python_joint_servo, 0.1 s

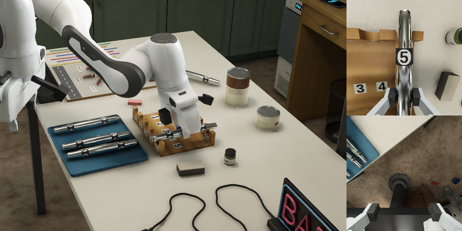R joints 24 10 3 117 -1 53 28, 576 -94 258, 0 0 -100, 0 -100 0, 80. L joints 4 76 10 41 -13 50 47, 893 241 54, 24 -3 -97, 56 -82 16, 24. Camera 1061 -1130 924, -12 85 -51, 98 17 5
right.servo_j([0.424, 0.173, 0.053, 2.044, -0.012, 0.925, 0.483])
right.gripper.move(0.080)
left.servo_j([0.065, 1.321, 0.183, 0.721, -0.226, 0.873, 0.826])
left.gripper.move(0.024)

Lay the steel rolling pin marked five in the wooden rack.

left.servo_j([0.070, 1.350, 0.178, 0.694, -0.227, 0.864, 0.824])
left.gripper.move(0.034)
